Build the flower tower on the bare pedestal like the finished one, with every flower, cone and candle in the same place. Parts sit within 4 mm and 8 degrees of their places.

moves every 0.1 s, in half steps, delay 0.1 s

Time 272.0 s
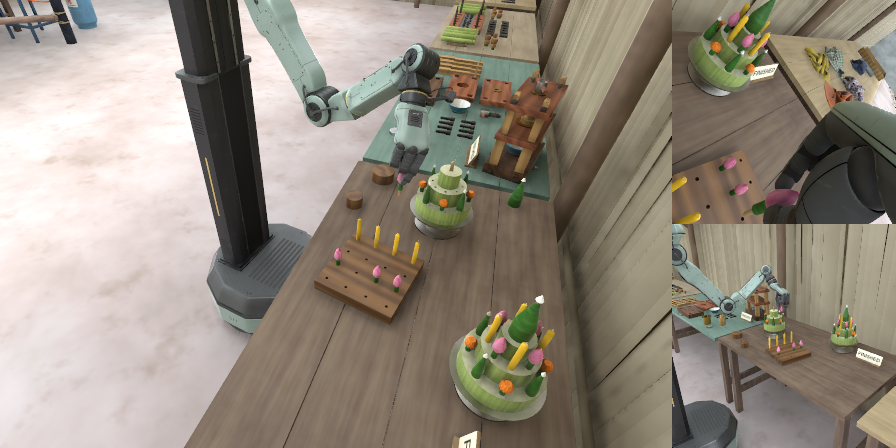C541 R552635452482598499502499400004t519541648i521575649m508553579r487551570e499628522

R594468583500478500500
R595488585503478500500
R598498585503478500500
R596502586500476500500
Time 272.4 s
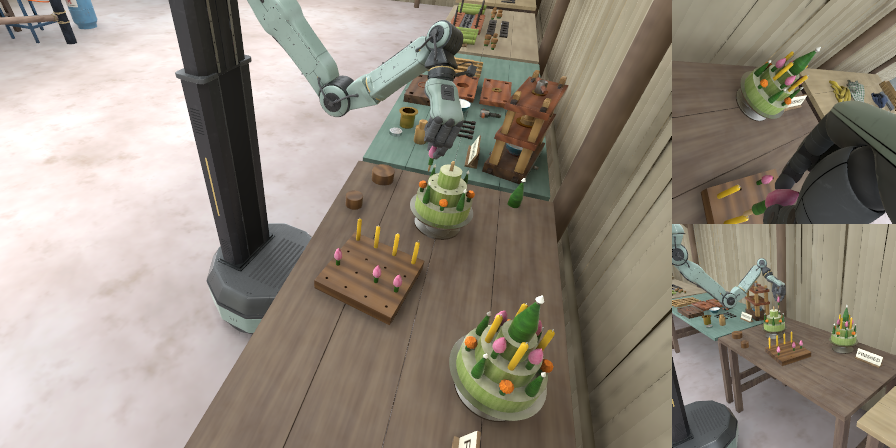C541 R571631468482598496517499401004t519541648i521575649m508553579r487551570e507624528

R595506585499476498500
R594518583500478497500
R584544575502480499500
R573572564502482499500
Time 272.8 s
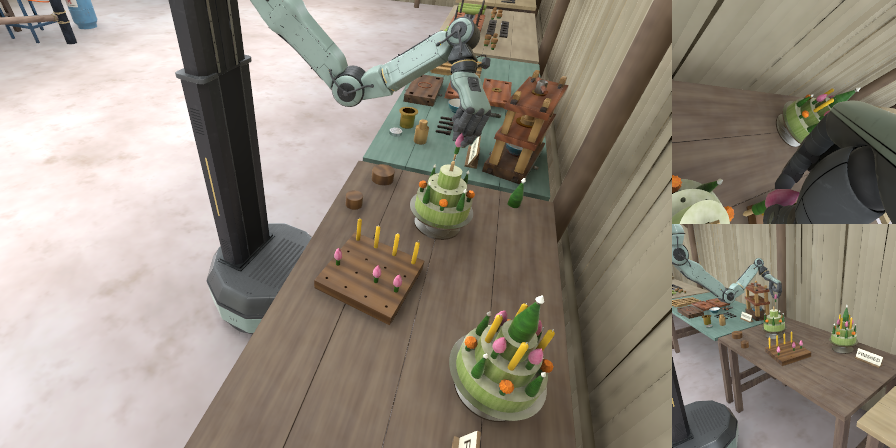C541 R592634486483598493534499406004t519541648i521575649m508553579r487551570e515620537

R548586541500488497500
R524588519500494497500
R508564506
R500534500
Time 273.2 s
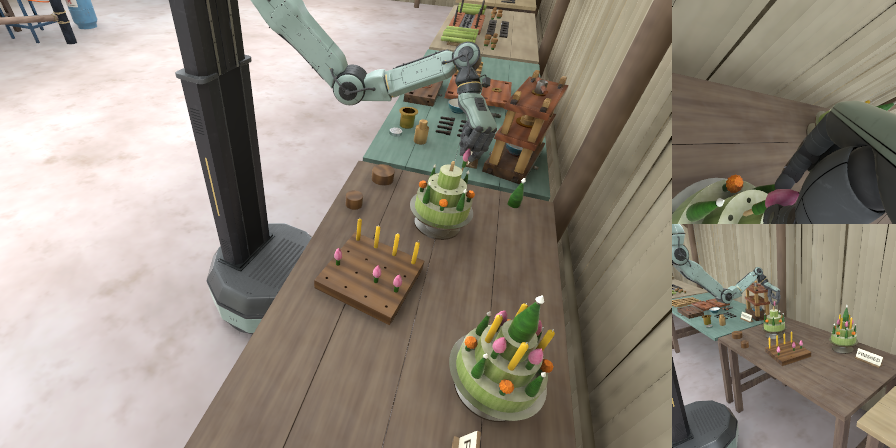C541 R602653494483598491541499409004t519541648i521575649m508553579r487551570e515621543

R499514498
hold
hold
hold
hold
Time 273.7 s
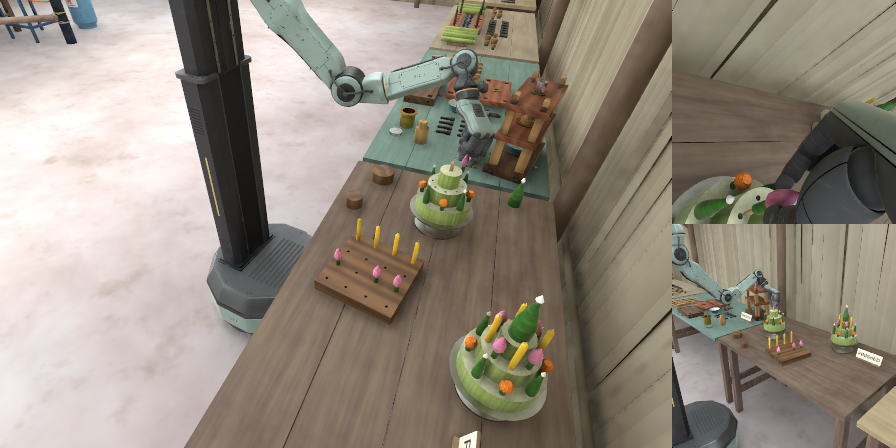C541 R601655494484598492541499409004t519541648i521575649m508553579r487551570e514622543

hold
R499500498
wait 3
R497504503496498498500t502505499i501495500
R495506507492498496500
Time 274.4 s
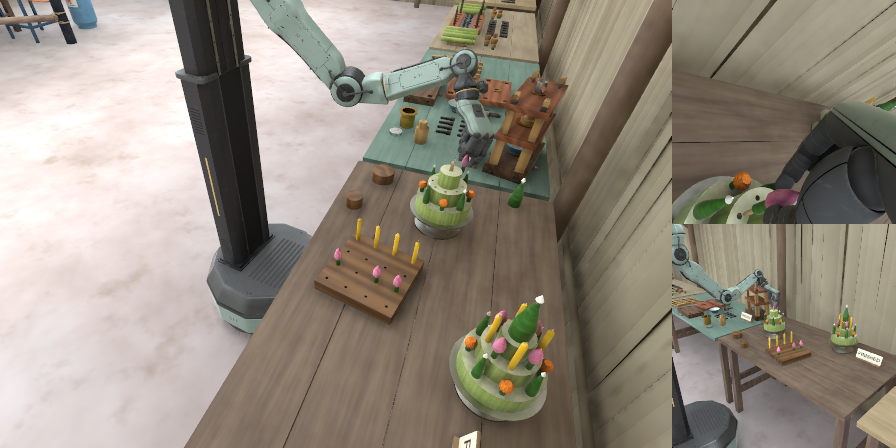C541 R601655494484598491541498409004t519541648i521575649m508553579r487551570e514622543

R497510505495500497500
R500514503
R500518500
R500520500
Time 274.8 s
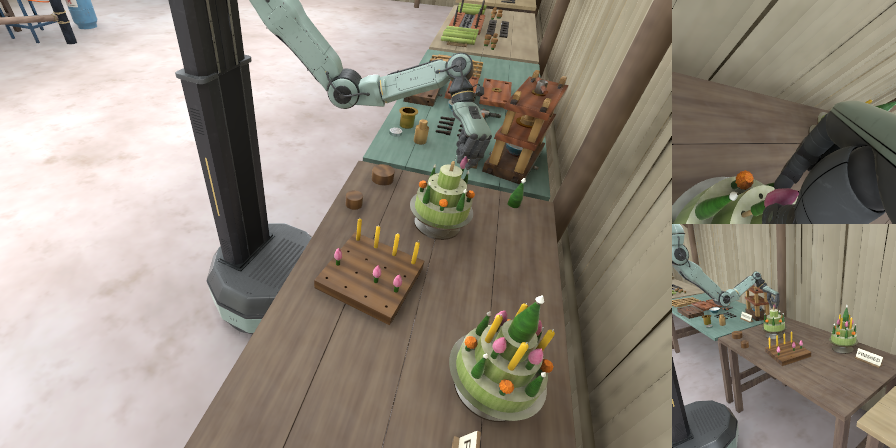C541 R601657494486598488541495409004t521541648i521575650m508553579r487551570e512625544

R500520500
R500518500t500504499i500496499
R500514500t500501500i500499500
R500512500t500499500i500501500
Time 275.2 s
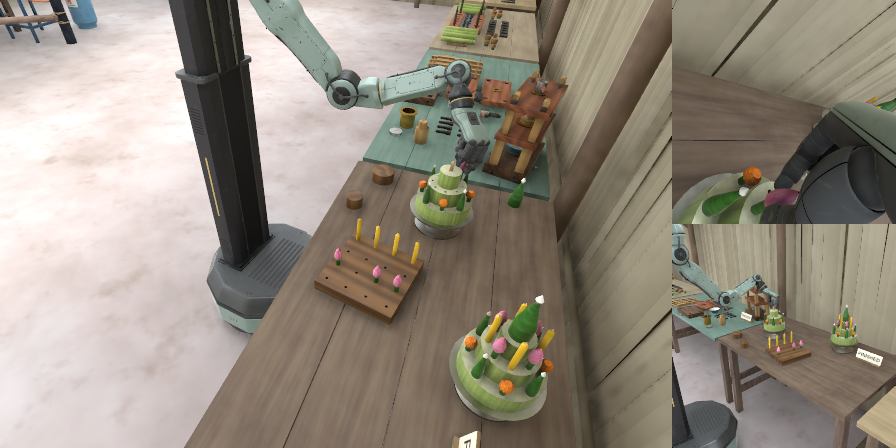C541 R601662494485598488541495409004t520541649i521575650m508553579r487551570e511625544

hold
Rt500499500i500501500
Rt500499500i500501500
Rt500497500i499503500
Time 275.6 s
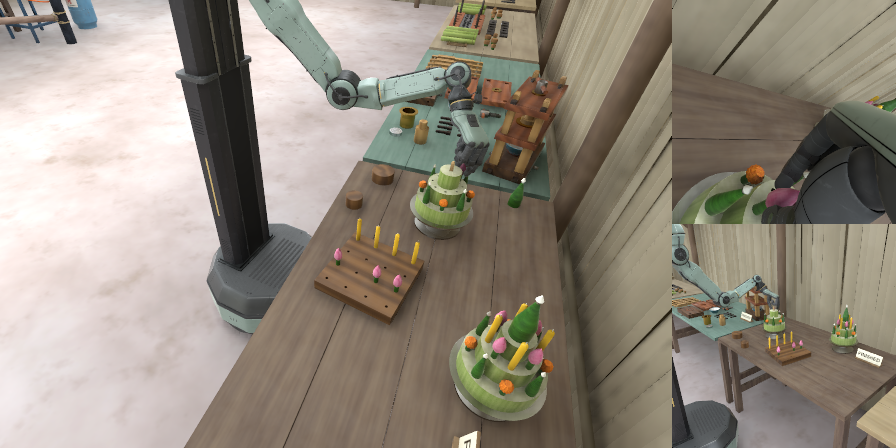C541 R601663494486598488541495409007t520539649i521577651m508553579r487551570e510626544

Rt500492500i499506500m500500503r500499503
Rm500501504r500498506
Ri500503499m500501505r500499506
Ri500500499m500501504r500499505
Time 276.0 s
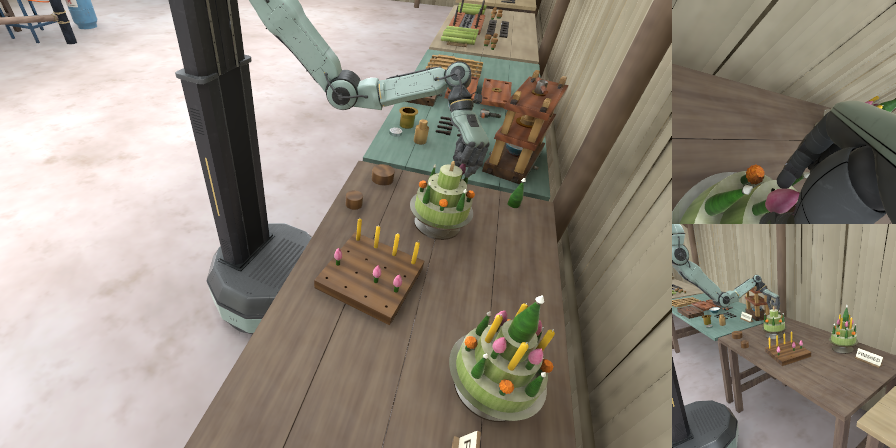C541 R601663494486598488541495409017t520532649i520582651m508553582r487549575e510626544

R500498500r500500503
R500490500t499499500m500500503r500500502
R499478498
R492454494r500500501
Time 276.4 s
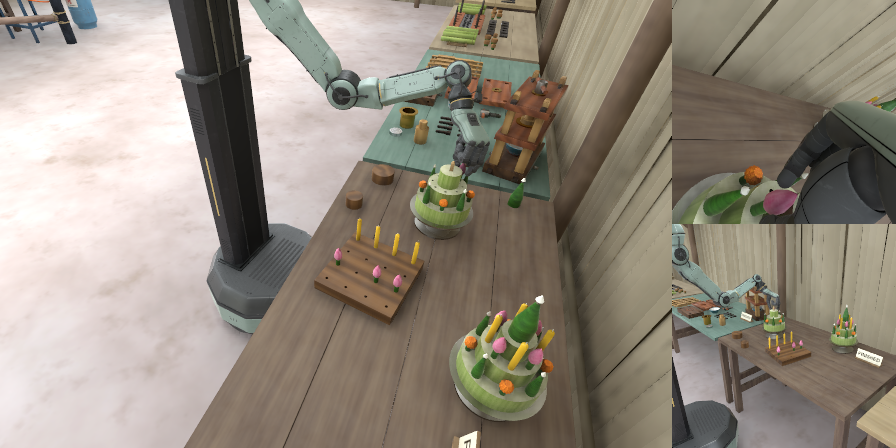C541 R601661494486598488541495409018t520531649i520582650m508554587r487549579e510626544

R478434487m500500502
R457434471500498500500
R433446455m499499502
R416468440501496502500
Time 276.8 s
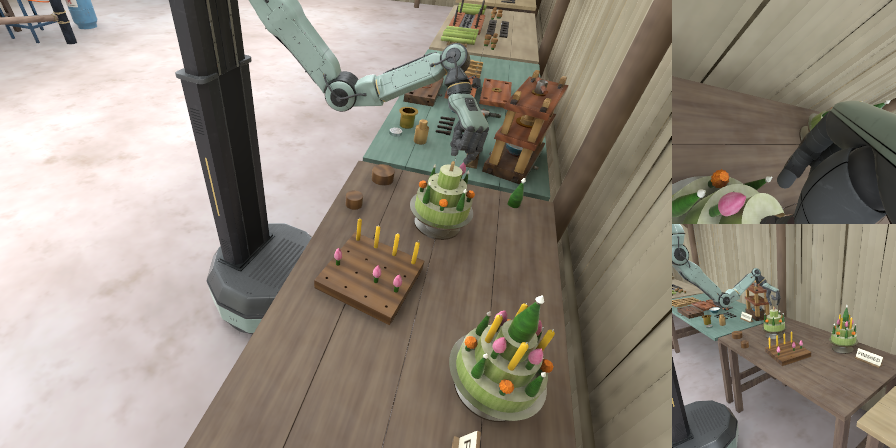C541 R592647488486598487542494410018t519531649i520582650m508553589r487549579e507628541

R405490434503496503500m500499501
R399500430503496503500
R399500430
R401500432501496502500
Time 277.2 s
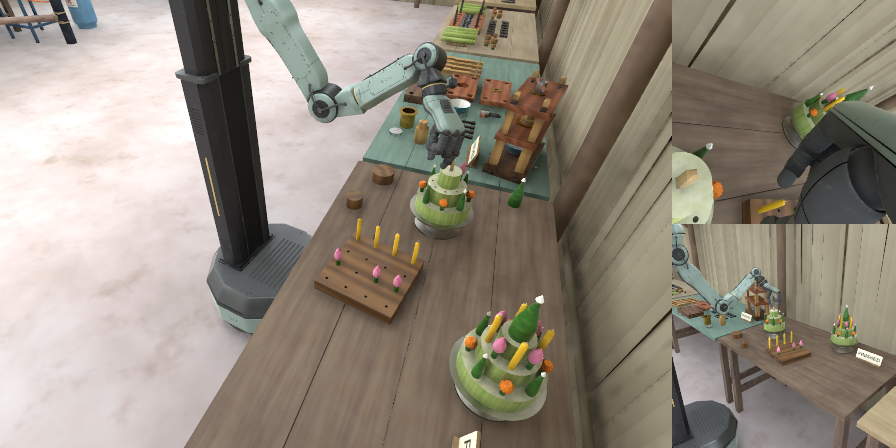C541 R572645476486598489545496411018t519530649i520582650m508552590r487549579e497633537

R401502432501496502500
R399502430501498502500
R401504432501496502500
R402514433501496502500
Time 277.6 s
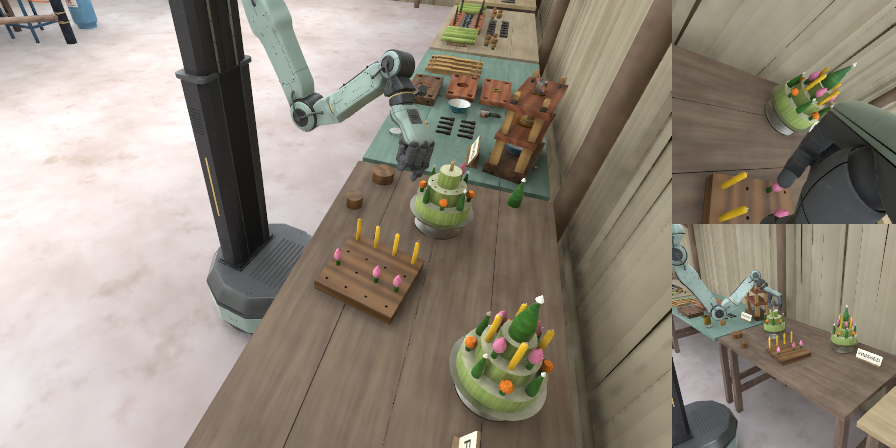C541 R547646459486599490549497413018t519530649i520582650m508552590r487549579e481640531

R406530435500498503500
R412554439500498503500
R418572443501496502500
R422582448501496502500
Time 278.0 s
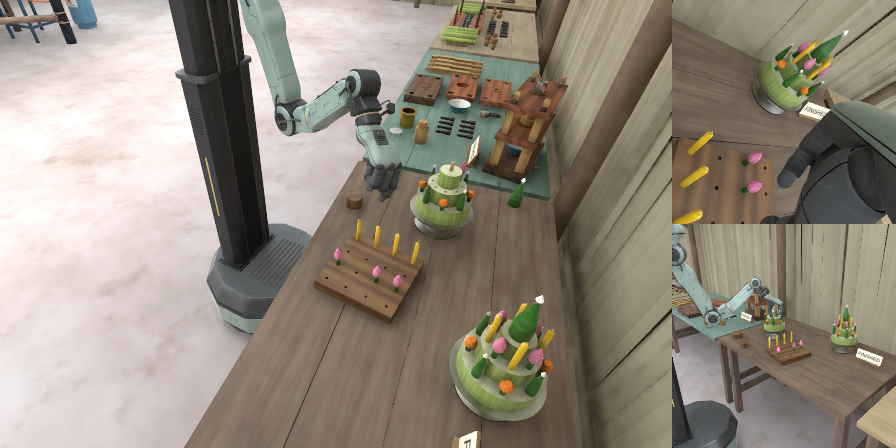C541 R529654447486598490551499414018t519530649i520582650m508552590r487549579e471643530

R426584450
R432582453500498500500
R440574459
R458550472
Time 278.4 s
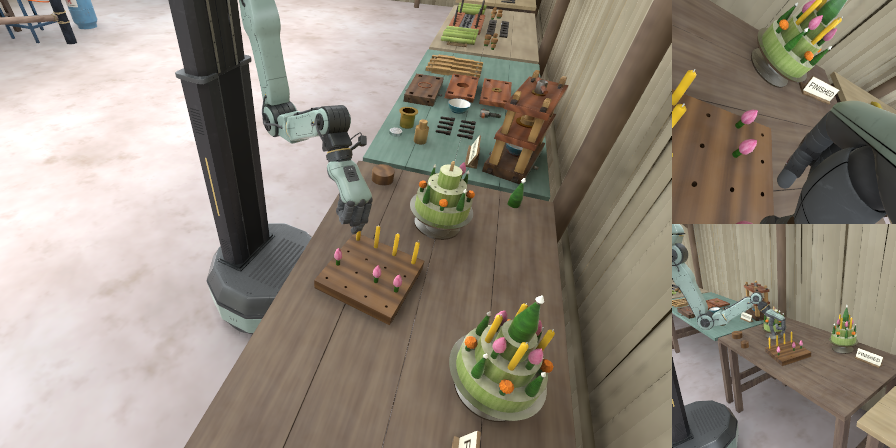C541 R511674435486599491553500415018t519530649i520582650m508552590r487549579e459646534

R480528486498500501500
R493510495
hold
hold
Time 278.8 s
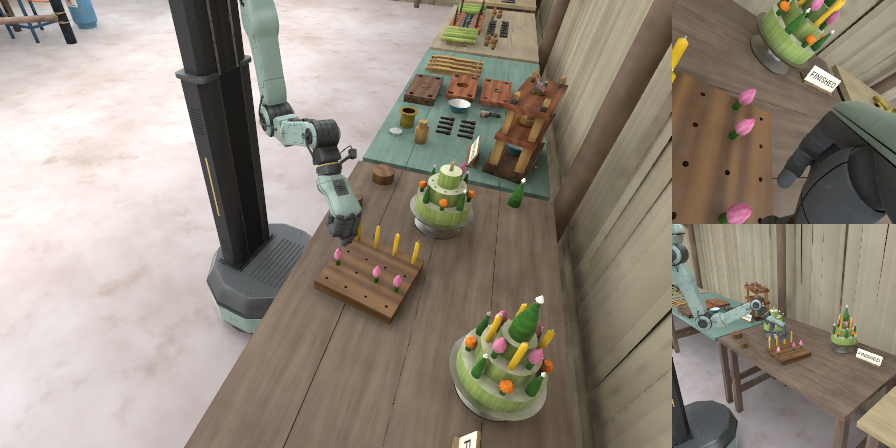C541 R508678434485598491553500415018t519530649i520582650m508552590r487549579e458647534

hold
hold
hold
R503500500
hold
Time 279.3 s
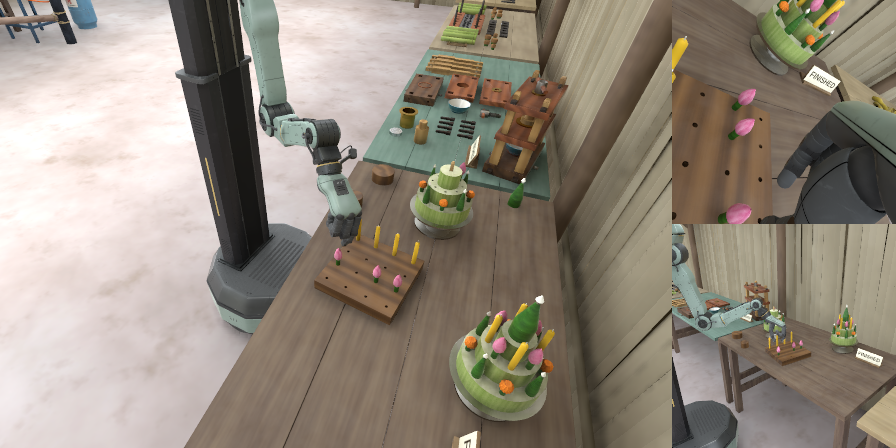C541 R508678434485598491553500415018t519530649i520582650m508552590r487549579e458647534

hold
hold
R500506500
R500516500
R500536500
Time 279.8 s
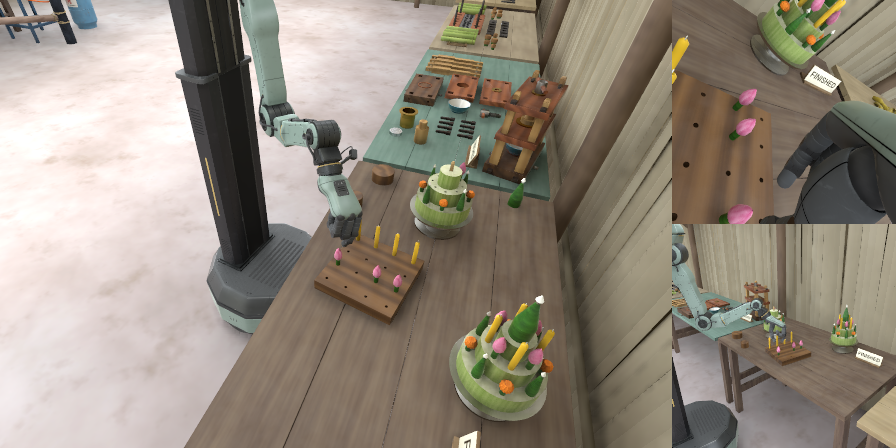C541 R508679434485598491553500415018t519530649i520582650m508552590r487549579e458647534

R500554500
R500562500
R501560502t500502500
R501540502t500505500i500496500
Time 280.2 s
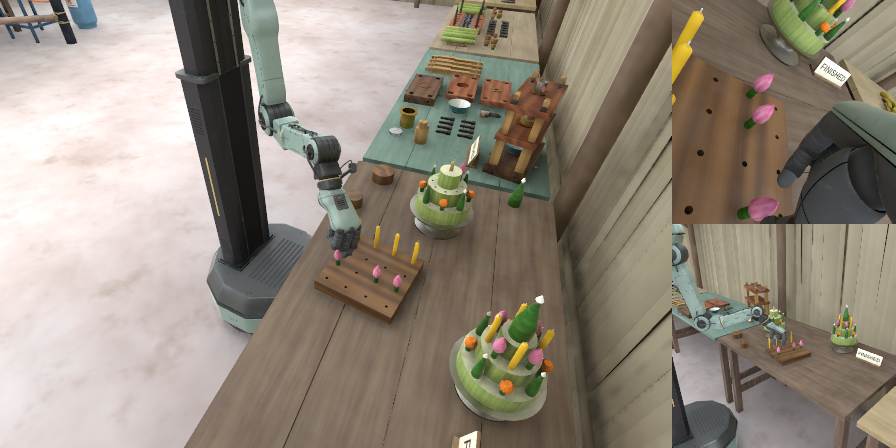C541 R508691434485598491552500415018t519530649i520582650m508552590r487549579e457647536

R500522500t500505500
Rt500505500i500496500
Rt500504500i500496500
Rt500504500i500496500
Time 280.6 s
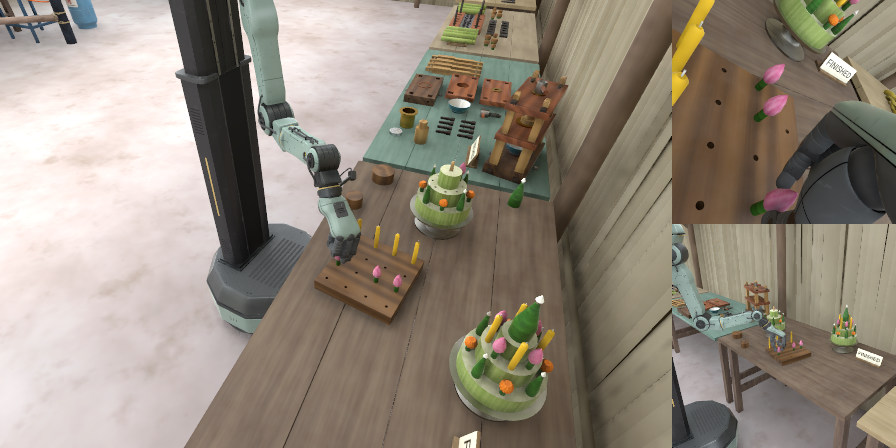C541 R508695434485598491553500415010t519536649i521578650m508552590r487549579e457647537

R500500500t500504500i500496500
Rt500502499i500499499
Rt501505498i501495498m500500497r500500497
Rm500499496r500500496
R500492500t500505499
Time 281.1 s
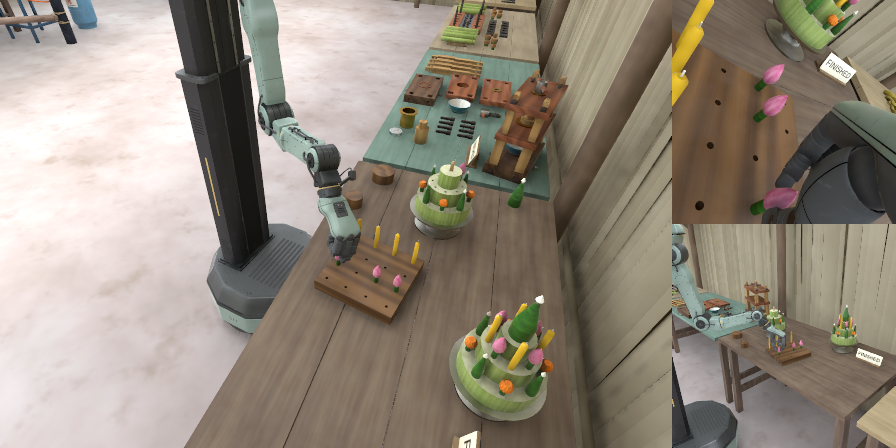C541 R508695434485598491553500415006t520539648i521576649m508552588r487549578e456647537

R501478502500498500500m500500496r500500497
R503446503m500500496r500500497
R507416505500496500500m500500496r500500497
R522394520500488500500m500500496r500501497
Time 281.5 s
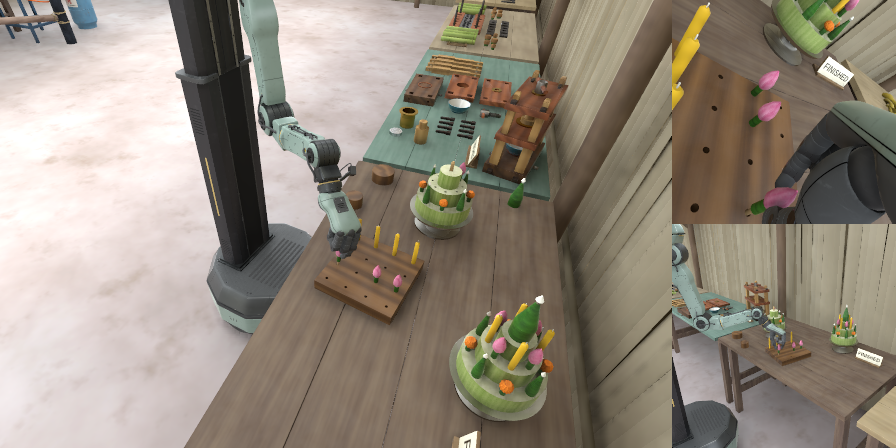C541 R509687434485598490554500416005t520539648i521575649m508552583r487549574e457647536

R539386537501478502500
R557392552501470502500
R569402560503464500500m500501498r500501499
R578418570503458500500
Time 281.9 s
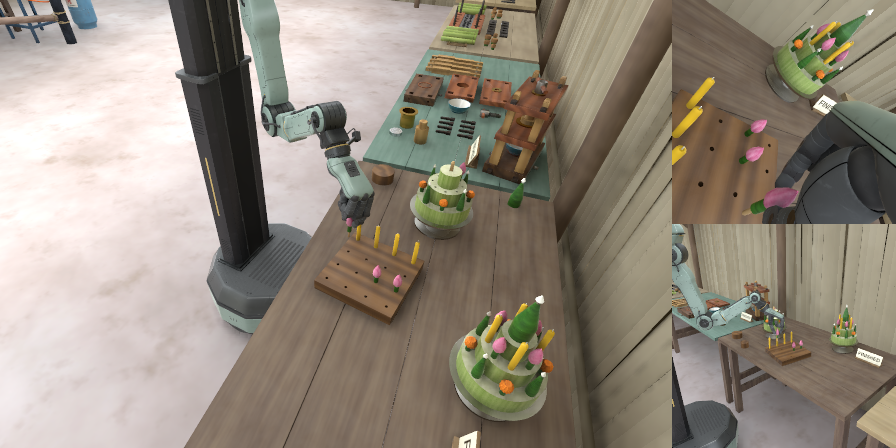C541 R519663443487598487568499427005t520539648i521575649m508552580r487550571e462645532

R584434578501452502500
R591460583501448502500
R596482586502446499500
R597494591502446499500
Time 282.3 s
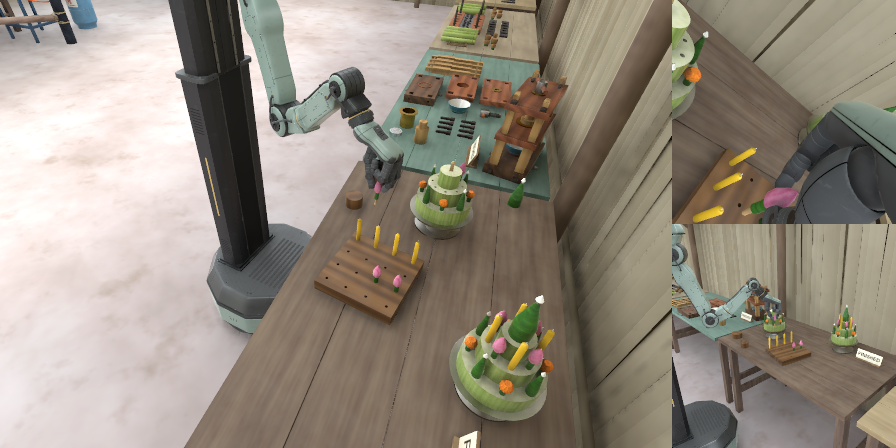C541 R538651459492598483590500456005t520540648i521575649m508553578r487551571e469644531

R596498589502448499500
R598500588503446500500
R598502588503446500500
R598500588502446499500
